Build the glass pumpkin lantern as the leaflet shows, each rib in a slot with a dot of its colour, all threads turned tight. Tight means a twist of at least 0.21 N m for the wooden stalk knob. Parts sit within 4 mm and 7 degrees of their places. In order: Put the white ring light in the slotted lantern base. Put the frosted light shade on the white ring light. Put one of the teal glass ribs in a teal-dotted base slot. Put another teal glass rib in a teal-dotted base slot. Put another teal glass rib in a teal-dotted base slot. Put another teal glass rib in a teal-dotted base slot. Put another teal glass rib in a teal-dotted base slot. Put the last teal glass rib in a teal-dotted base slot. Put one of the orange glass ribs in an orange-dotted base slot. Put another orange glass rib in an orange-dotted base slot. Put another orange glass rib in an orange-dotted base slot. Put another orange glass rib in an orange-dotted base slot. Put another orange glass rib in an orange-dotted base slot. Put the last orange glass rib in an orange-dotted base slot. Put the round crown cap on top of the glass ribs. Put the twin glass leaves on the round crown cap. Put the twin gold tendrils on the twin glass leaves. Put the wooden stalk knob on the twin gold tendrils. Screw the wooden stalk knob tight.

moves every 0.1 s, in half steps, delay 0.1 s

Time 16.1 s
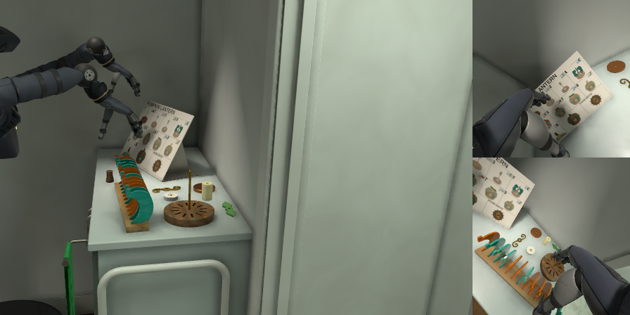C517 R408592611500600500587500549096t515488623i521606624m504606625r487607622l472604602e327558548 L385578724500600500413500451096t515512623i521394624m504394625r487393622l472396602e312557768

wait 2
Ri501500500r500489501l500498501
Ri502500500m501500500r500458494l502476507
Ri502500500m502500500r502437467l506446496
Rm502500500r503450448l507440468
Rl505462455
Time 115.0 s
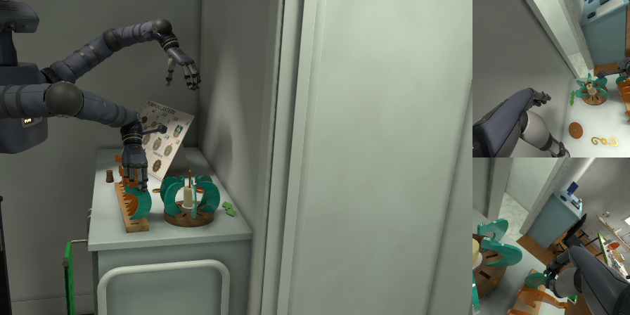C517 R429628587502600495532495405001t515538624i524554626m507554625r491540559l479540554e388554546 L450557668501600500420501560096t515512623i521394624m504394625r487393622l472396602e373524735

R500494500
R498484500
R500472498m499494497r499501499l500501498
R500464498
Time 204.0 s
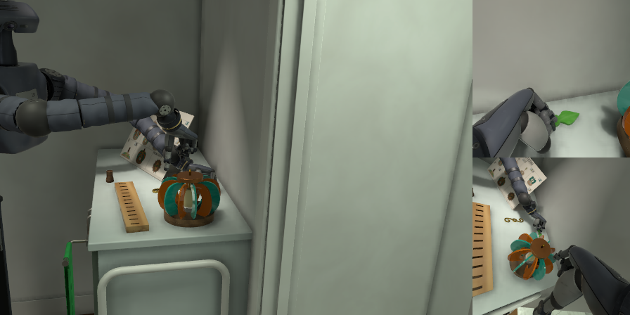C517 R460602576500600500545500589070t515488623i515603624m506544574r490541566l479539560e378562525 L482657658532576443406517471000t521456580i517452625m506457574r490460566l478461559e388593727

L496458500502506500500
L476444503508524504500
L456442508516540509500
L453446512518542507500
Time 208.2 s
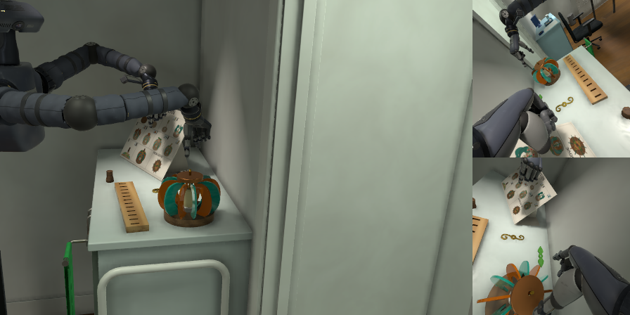C517 R468602622500600500519500598071t515488623i515603624m506544574r490541566l479539560e404562550 L415602704500600500452500587000t521456580i517452625m506457574r490460566l478461559e336540762

B500500555
B500500544
R500500496 B500500529
L502500496 B500500513
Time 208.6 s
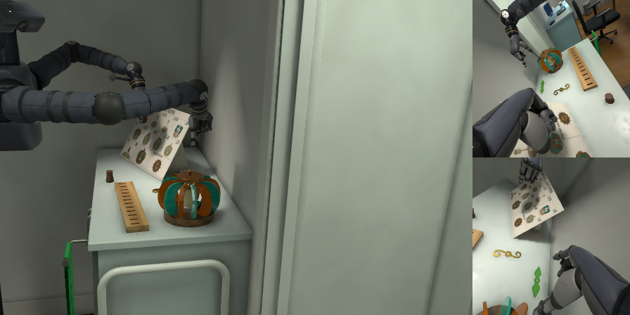C517 R467602645500600500505500600071t515488623i515603624m506544574r490541566l479539560e414562565 L403602720500600500440500580000t521456580i517452625m506457574r490460566l478461559e318540765

R502500492
hold
hold
L500500500
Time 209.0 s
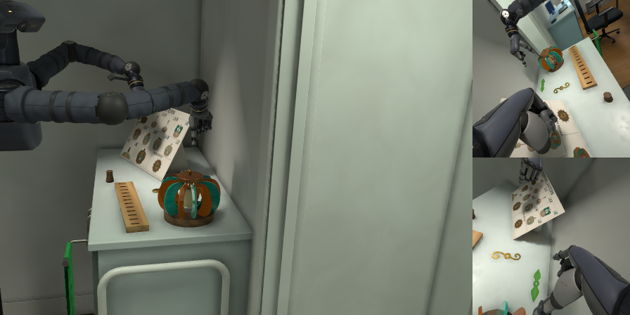C517 R468602645500600500505500600071t515488623i515603624m506544574r490541566l479539560e414562565 L403602719500600500440500580000t521456580i517452625m506457574r490460566l478461559e317540765

hold
hold
hold
hold
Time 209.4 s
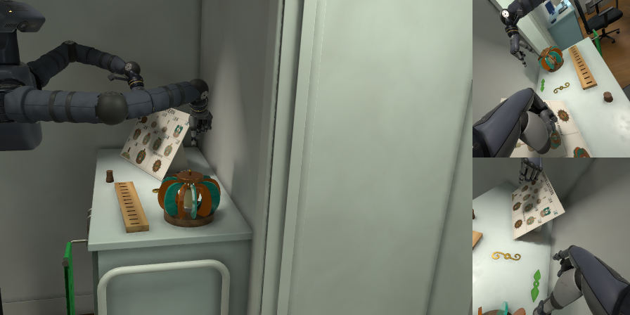C517 R467602645500600500505500600071t515488623i515603624m506544574r490541566l479539560e414562565 L403602719500600500440500580000t521456580i517452625m506457574r490460566l478461559e318540765

hold
hold
hold
hold
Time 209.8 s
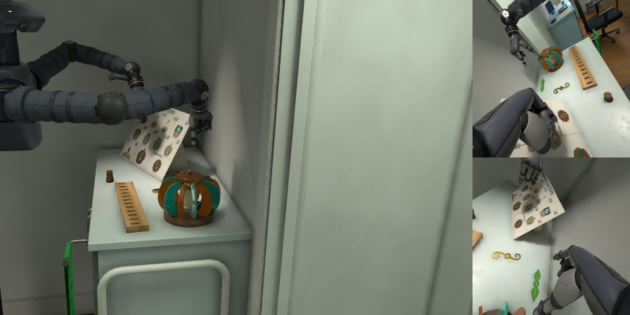C517 R468602645500600500505500600071t515488623i515603624m506544574r490541566l479539560e414562565 L403602719500600500440500580000t521456580i517452625m506457574r490460566l478461559e318540765

hold
R506518504500516500500t501512501i500493501
R514540509500534500500t501516501i500488501
R525564517500554500500t500514498i500489500
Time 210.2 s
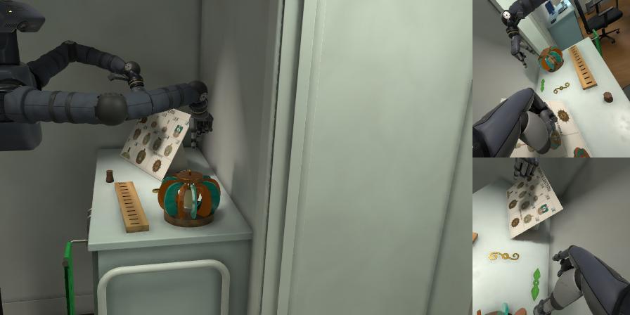C517 R469607646500600500517500598056t515498624i515596627m506544574r490541566l479539560e414563564 L403602719500600500440500580000t521456580i517452625m506457574r490460566l478461559e318540765

R531582525500570500500t500510493i500494498
R533590526500576500500t500512485i500492488e503506518
R533592526500578498500t501510485i501489482e508502536
R535594526500580498500t501510490i501490485e507526554 Le500500500
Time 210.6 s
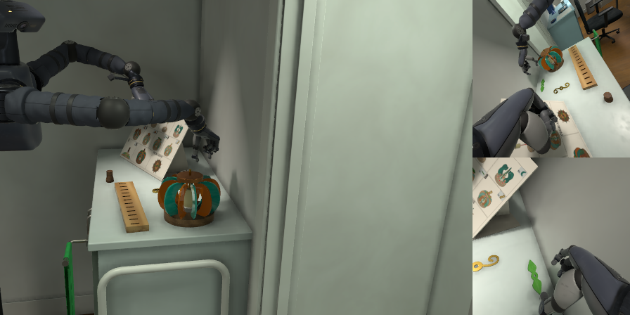C517 R476626651499600499567501574033t516514611i516581615m506544574r490541566l479539560e415565569 L403602719500600500440500580000t521456580i517452625m506457574r490460566l478461559e318540765

R535600528500582498500t500504496i501493493e504548572
R531598525500572498500t500504498i500497498e500550580
R525590519500556496500t500501499e496546578
R517570511500536496500t500506498i500495498m500500499r500500499l500500499e493538558
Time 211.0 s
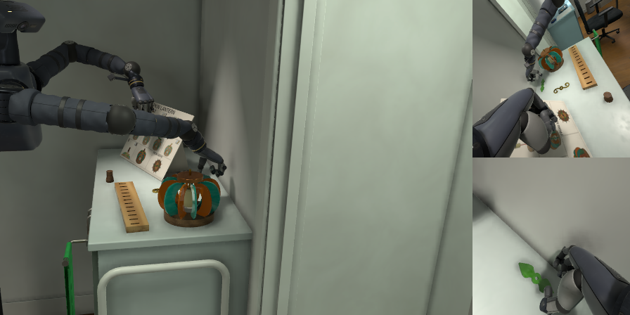C517 R483647656499600500595501530025t516520606i516575607m506544574r490541566l479539560e415576585 L403602719500600500440500580000t521456580i517452625m506457574r490460566l478461559e317540765

R506550504500516498500t500501500i500499500m501500500r500499500l501500500
R500528500t500505499i501493498m500500498r500500498l500500499
Rt500498501i500501501m500500501r500500501l500500501
R500500500
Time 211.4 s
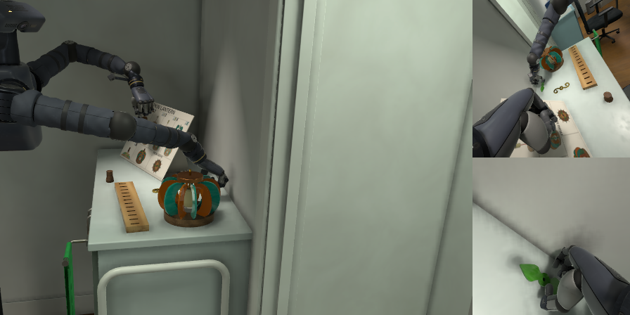C517 R484654657500600500597500523018t516523606i517570606m506544573r490540565l479539559e414580590 L403602719500600500440500580000t521456580i517452625m506457574r490460566l478461559e318540765

Rr500500501
hold
hold
R498510500500498500500
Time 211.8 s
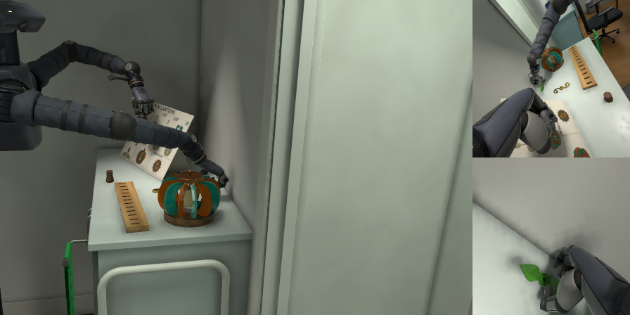C517 R484654657500600500597500523023t516521606i517573608m506544575r490540566l479539560e414580590 L403602719500600500440500580000t521456580i517452625m506457574r490460566l478461559e318540765

R496518498500496500500
R498522498500496500500
R500524498
R498524500500498500500
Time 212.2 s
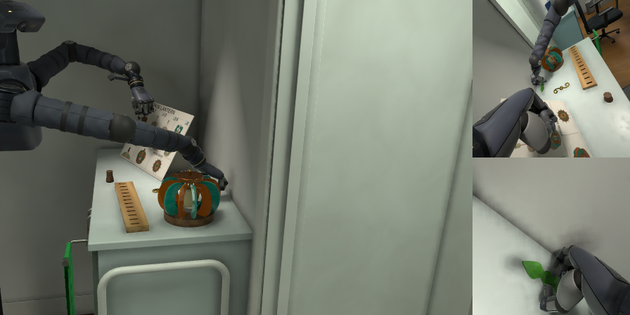C517 R483659657500600500597500526023t516521606i517573608m506544575r490540566l479539560e413583590 L403602719500600500440500580000t521456580i517452625m506457574r490460566l478461559e318540765

R500520500
R500512500
hold
hold
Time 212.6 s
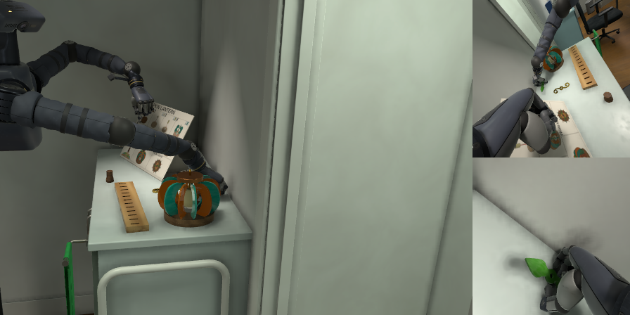C517 R483662657500600500597500526023t516521606i517573607m506544575r490540566l479539560e413585591 L403602719500600500440500580000t521456580i517452625m506457574r490460566l478461559e318540765

hold
Rt501505500i500495501
hold
hold
Rt500502500i500495500
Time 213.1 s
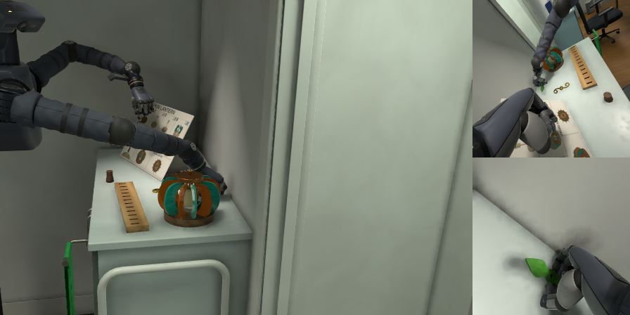C517 R483662657500600500597500526016t517525607i517569608m506544575r490540566l479539560e413585591 L403602719500600500440500580000t521456580i517452625m506457574r490460566l478461559e318540765

Ri501495500
Rt500502500i500495500
Rt500499500i500499500
Rt500502499i500497499m500500498r500500498l500500499
Rt500505498i501495498m500500497r500500497l501500497
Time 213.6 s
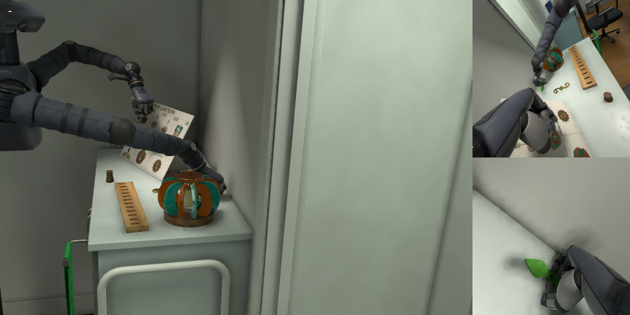C517 R483662657500600500597500526014t517525607i517566608m506544574r490540566l478539560e413585591 L403602719500600500440500580000t521456580i517452625m506457574r490460566l478461559e318540765

R500502500500502500500t501506497i501494497m500500497r500500497
Rt501506498i501493498m500500497r500500497l501501497
Rt501507498m500500497r500500497l501501497
Rm500500497r500500497
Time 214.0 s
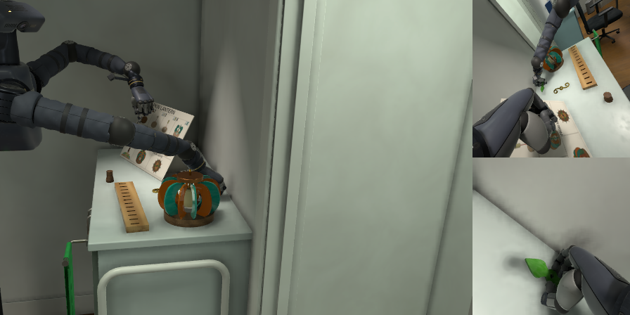C517 R483662657500600500597500525012t517527606i517565608m506544570r490540562l479540556e413585591 L403602719500600500440500580000t521456580i517452625m506457574r490460566l478461559e318540765

R500500500i501492497m500500497r500500497l500500498
R500498500
R502492500m500500497r500501497l500500498
R502484500
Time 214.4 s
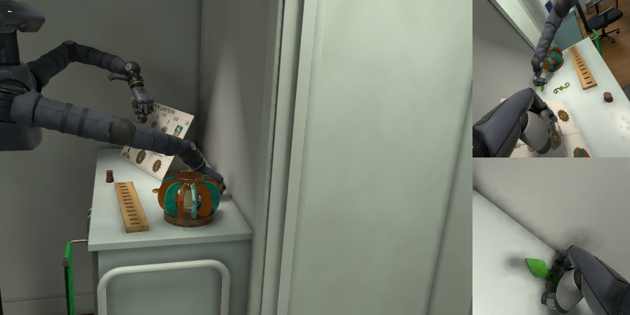C517 R483661657500600500597500525012t517527607i517565608m506544567r490540559l479540553e413584591 L403602719500600500440500580000t521456580i517452625m506457574r490460566l478461559e318540765

R500474500m500500497r500501498l500501498
R498464498
R500438498e509458482
R500410496500498500500m500501499r500501499l500501499e511442473
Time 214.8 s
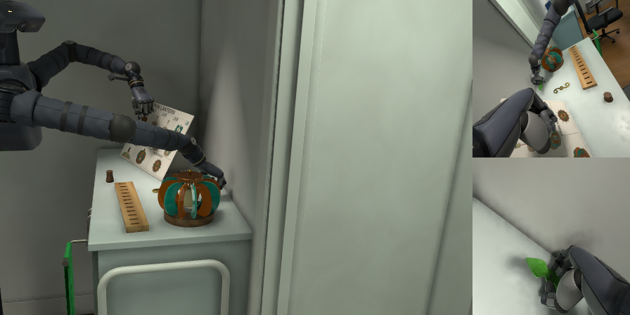C517 R483652657500600500597500525012t518527607i517565608m506544564r490541557l478541552e414579588 L403602719500600500440500580000t521456580i517452625m506457574r490460566l478461559e318540765

R493392482500496500500e510440451
R486388467500492502500e507436440
R483392447500488502500r499501499
R479402429500484500500
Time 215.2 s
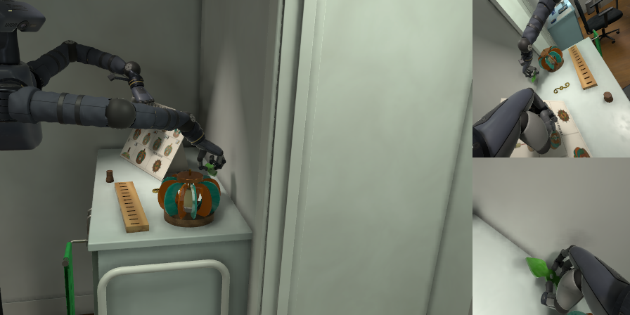C517 R481628650500600500595500531013t518527607i517565608m506545563r490542556l478542551e415565574 L403602719500600500440500580000t521456580i517452625m506457574r490460566l478461559e318539765

R472418415500482502500
R469426405500480502500
R467432399500478502500e463472392
R465438400500476502500e455474398
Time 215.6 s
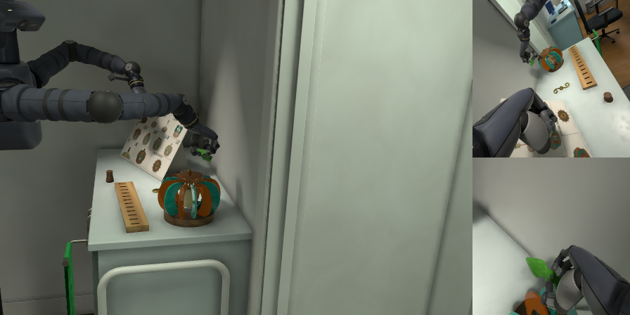C517 R475611630501600500590499544013t518527607i517565608m506545563r490543556l478542551e409558550 L403602719500600500440500580000t521456580i517452625m506457574r490460566l478461559e318539765

R465454402500476502500
R469474407500478502500
R476514427498484502500
R485548449498490500500
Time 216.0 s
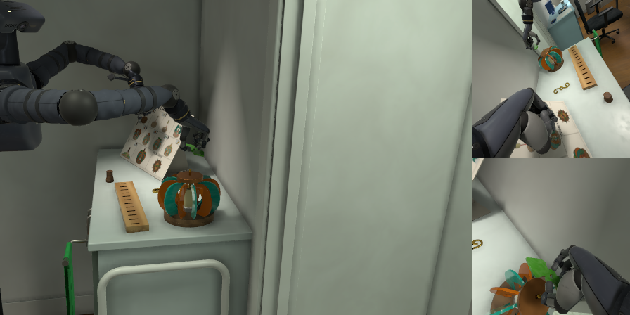C517 R468606611500600500582500558013t518527607i517565608m506545563r490543556l478542551e399558532 L403602719500600500440500580000t521456580i517452625m506457574r490460566l478461559e317540765

R493556472500494500500
R498548490500496502500
R498528498
hold
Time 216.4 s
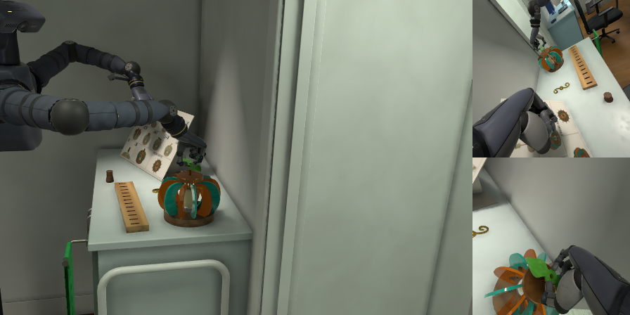C517 R467616607500600500580500561013t518527607i517565608m506545563r490543556l478542551e397562529 L403602719500600500440500580000t521456580i517452625m506457574r490460566l478461559e317540765

hold
hold
R500504500496498498500
R500508500490496496500
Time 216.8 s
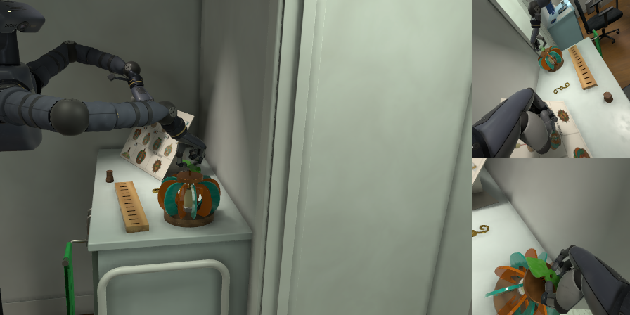C517 R467617607500600499579501561013t518527607i517565608m506545563r490543556l478542551e398562530 L403602719500600500440500580000t521456580i517452625m506457574r490460566l478461559e317540765

R500514502492496496500
R500516502
R498520500e500500500
R498518498
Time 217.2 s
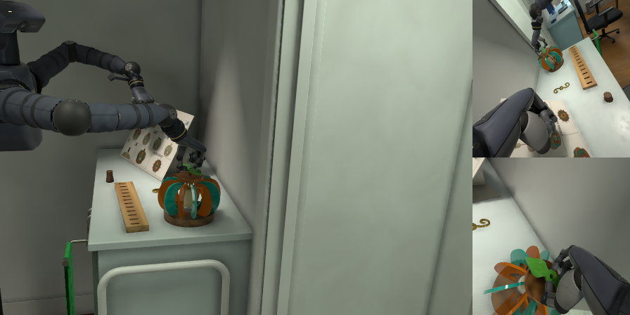C517 R467621607502600495578502562013t518527607i517565608m506545563r490543556l478542551e398562531 L403602719500600500440500580000t521456580i517452625m506457574r490460566l478461559e318540765

R500516498
R500518500
hold
hold
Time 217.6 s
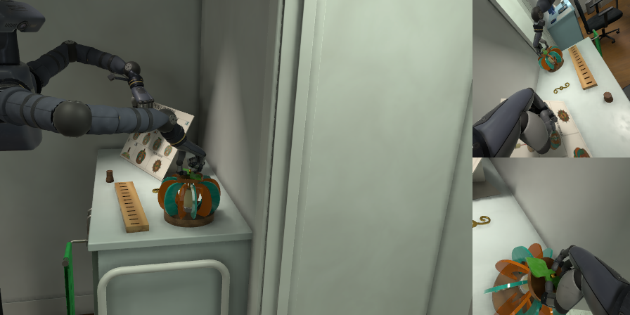C517 R467624607502600495578502562013t518527607i517565608m506545563r490543556l478542551e398563531 L403602719500600500440500580000t521456580i517452625m506457574r490460566l478461559e318539765

R500500500
hold
Rt499505498i501494498
Rt500502499i501498499
R500500500500498500500t500499500i500501500
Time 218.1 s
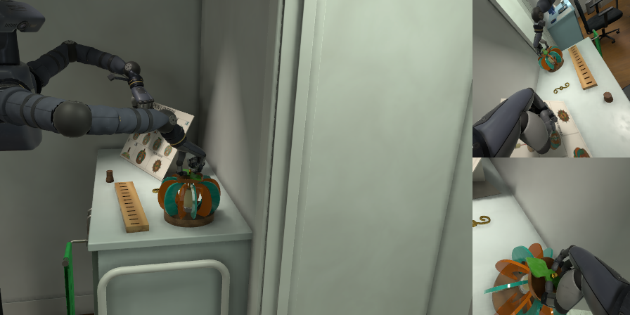C517 R467624607502600495578502562013t517527607i518565608m506545563r490543556l478542551e398563531 L403602719500600500440500580000t521456580i517452625m506457574r490460566l478461559e318539765

Rt500497500i500502500
R500496500500500500500t500496501i499503500
R500490500500502500500t499495501i499504500
R498480500t499495499i499506499m500499505r500500503l500498504
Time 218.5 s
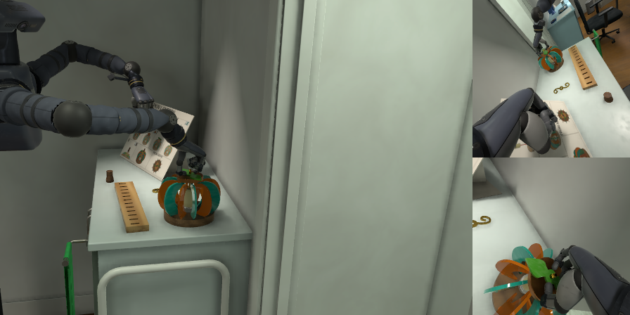C517 R467623607502600495578502562019t517523608i517569608m506545563r490543556l478542551e398563531 L403602719500600500440500580000t521456580i517452625m506457574r490460566l478461559e318539765

R496462502500498500500t499497499m500498507r500499503l500499503
R495444512500494500500m500498508r500498507l501498506
R484452537500482500500i500501500m500500506r500499503l501500503
R471474563500466500500r500500502l500500503e517486525
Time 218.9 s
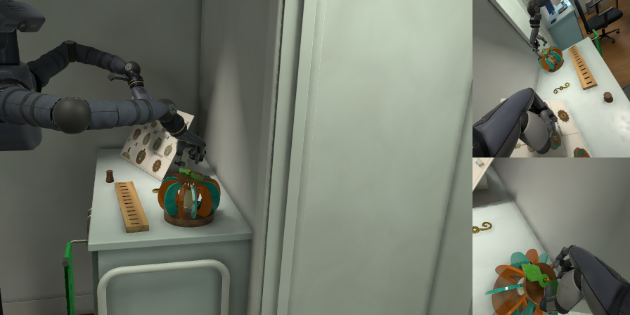C517 R465613610502600495574501567023t516520607i517573607m506543572r490541562l478539556e399560532 L403602719500600500440500580000t521456580i517452625m506457574r490460566l478461559e318539765

R460496588502450502500m500501502r500500502l500500502
R453512604502442502500
R451522609502440502500m500500501r500500502
R453524608502438502500r500500502l501500501
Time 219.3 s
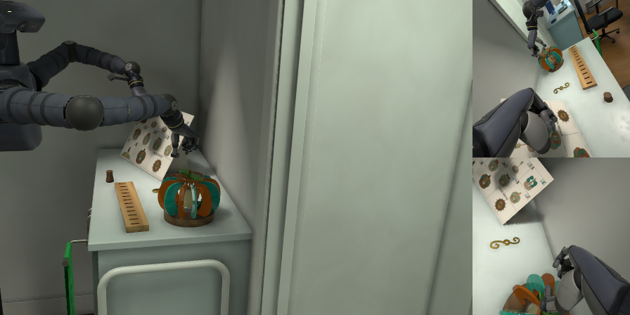C517 R455615632503600497540501592023t516520607i517573607m506544574r490541564l478539558e406562542 L403602719500600500440500580000t521456580i517452625m506457574r490460566l478461559e317540765

R451526607502438504500e538526578
R451532607502440504500l501500501e532524585
R455546600502444502500r500499501
R458562590502450502500
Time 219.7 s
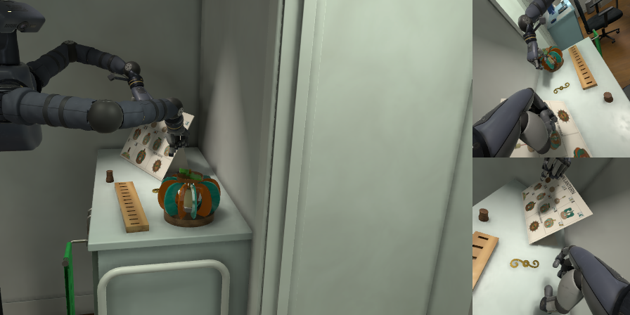C517 R444623656501600499495501600023t516520607i517573607m506543574r490541565l479539559e413568561 L403602719500600500440500580000t521456580i517452625m506457574r490460566l478461559e317540765

R467584570502460502500
R478602549500472500500
R489602525500484500500e494552542
R494590508e493544526
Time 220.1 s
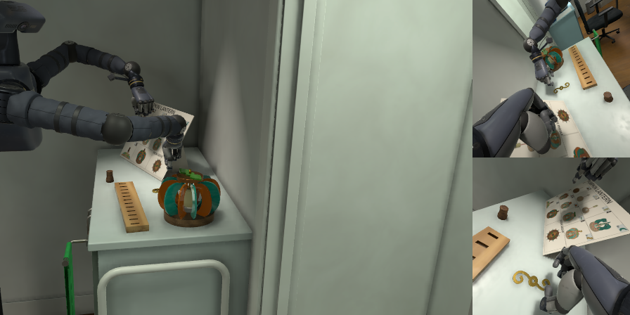C517 R439643668500600499472500596023t516520607i517573607m506543574r490540566l479539559e414581576 L403602719500600500440500580000t521456580i517452625m506457574r490460566l478461559e317540765

R498568500e493536512
R500546500e494524506
R500522500
hold
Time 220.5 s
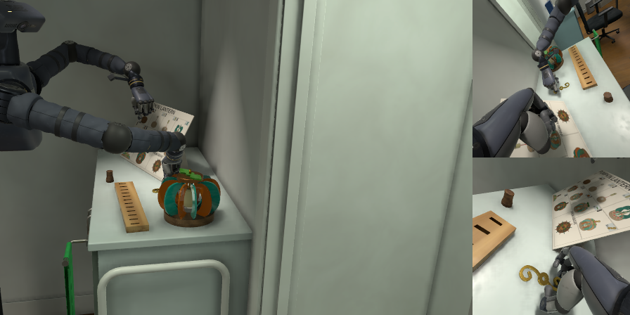C517 R439654668500600500472500596023t516520607i517573607m506543574r490540566l479539559e413587578 L403602719500600500440500580000t521456580i517452625m506457574r490460566l478461559e318540765

hold
hold
R500508498500498500500
R500518498
R498524500500498500500
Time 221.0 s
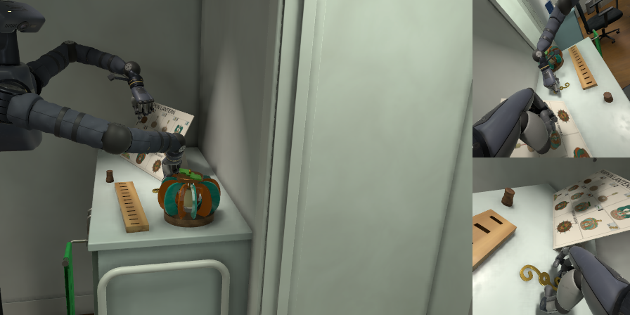C517 R439656668500600500471500596023t516520607i517573607m506543574r490540566l479539559e412588579 L403602719500600500440500580000t521456580i517452625m506457574r490460566l478461559e317540765

R500522500
R500522500500498500500
R500520500
R500512500
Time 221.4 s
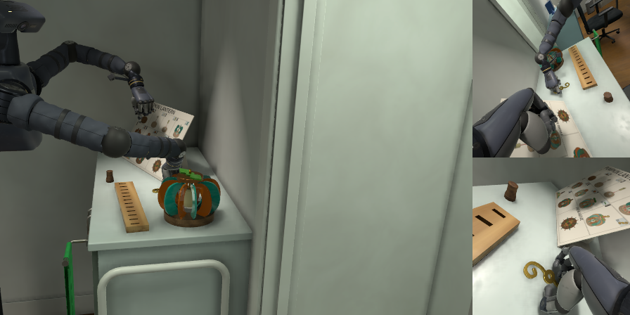C517 R439661668500600500470500595023t516520607i517573607m506543574r490540566l479539559e411591580 L403602719500600500440500580000t521456580i517452625m506457574r490460566l478461559e317540765

hold
hold
Rt501505500i501496501
hold
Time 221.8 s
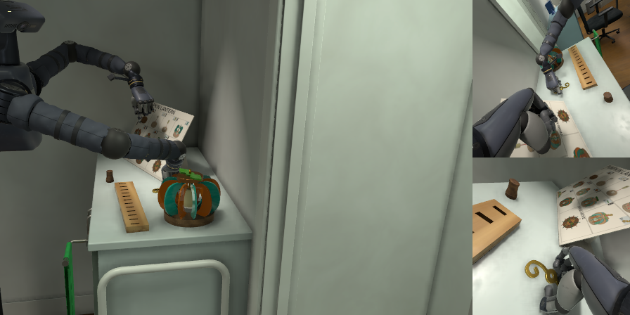C517 R439662668500600500470500595022t517521607i517572607m506543574r490540566l479539559e411592580 L403602719500600500440500580000t521456580i517452625m506457574r490460566l478461559e317540765

R500502498500502500500i500495501
R500502498t500503500i500495500
Ri500495500
Rt500502500i500495500
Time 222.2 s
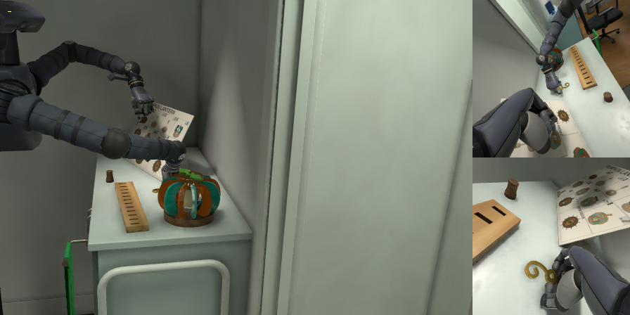C517 R439662668500600500470500596014t517526607i517566607m506543574r490540566l479539559e411592580 L403602719500600500440500580000t521456580i517452625m506457574r490460566l478461559e317540765

Rt500498500i500499500
Rt500501499i500498499m500500499r500500499
Rt500504498i501496498m500500497r500500497l500500497
Rt500506498i501494498
Ri501495498m500500497r500500497
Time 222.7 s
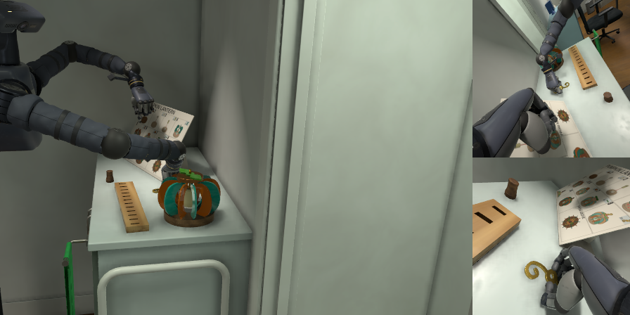C517 R439662668500600500471500596013t517527606i518565607m506544572r490540563l479539557e411592580 L403602719500600500440500580000t521456580i517452625m506457574r490460566l478461559e317540765

R500498500t501506498i501493498m500500497r500500497l501501498
R500496500m500500497l501501498
R500492500m500500497r500500497l501501498
R500484500i501492497m500500497r500501497l500500498
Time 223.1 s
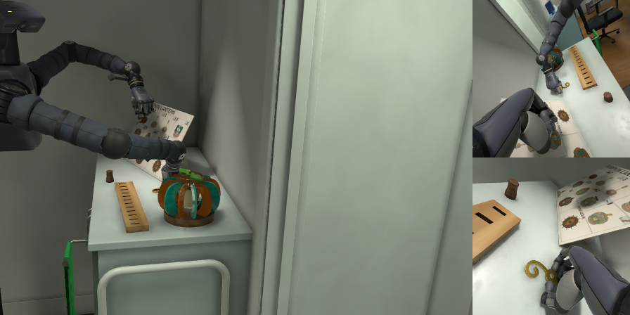C517 R439661668500600500470500596012t518527607i518565608m506544568r490540560l479540555e411591580 L403602719500600500440500580000t521456580i517452625m506457574r490460566l478461559e318540765

R500476500
R500468498m500500497r500501498l500500498
R502446494e509466486
R505422488500498500500e509454476
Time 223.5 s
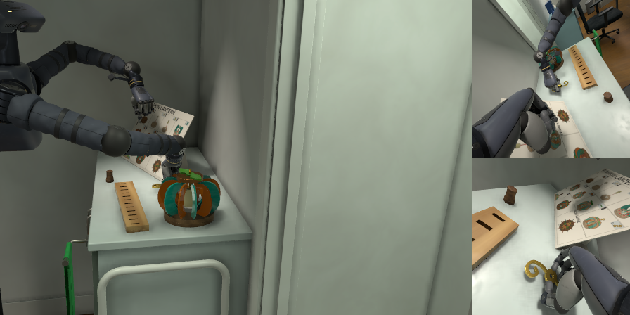C517 R439653667500600500471500596012t518527607i517565608m506544565r490541558l479540552e413587577 L403602719500600500440500580000t521456580i517452625m506457574r490460566l478461559e318540765

R513404473500496500500t499506497m500501498r500501499l500501499e508448468
R520400457500496500500e506452462
R527406439500494500500e502456454
R532418424500494502500r500501499e498462452
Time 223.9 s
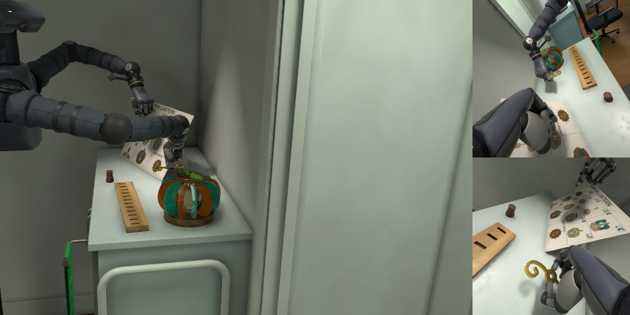C517 R443632658501600500467500594012t518527607i517565608m506545563r490542557l478541552e414576569 L403602719500600500440500580000t521456580i517452625m506457574r490460566l478461559e318540765

R540428416500494502500e494466452
R542436410500492500500
R542438408500490500500
R542440408498490502500
